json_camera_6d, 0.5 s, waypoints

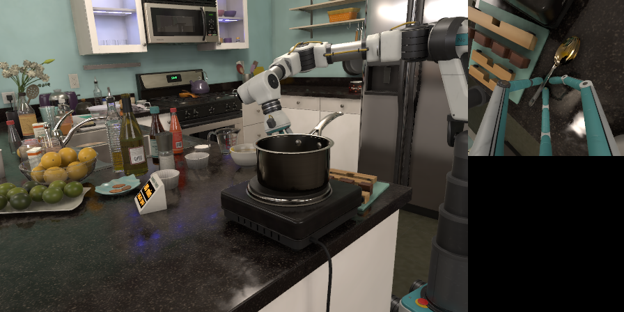R 182 59 1044, 30 95 1, -63 19 75, 16, tips 0 -14 199, 13 7 199, -13 7 199. Base. Camera 371, -5 -96 -28
{"arm": {"position": [0.182, 0.059, 1.044], "rotation": [-0.711, 0.236, -0.662, -0.634, 0.192, 0.749], "gripper": 0.016, "thumb": [0.000, -0.014, 0.199], "index": [0.013, 0.007, 0.199], "middle": [-0.013, 0.007, 0.199]}, "base": [0.000, 0.000, 0.000]}

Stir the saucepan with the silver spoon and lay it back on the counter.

{"arm": {"position": [0.183, 0.061, 1.044], "rotation": [-0.710, 0.238, -0.662, -0.634, 0.193, 0.749], "gripper": 0.008, "thumb": [0.000, -0.013, 0.200], "index": [0.007, 0.004, 0.199], "middle": [-0.008, 0.005, 0.200]}, "base": [0.000, 0.000, 0.000]}
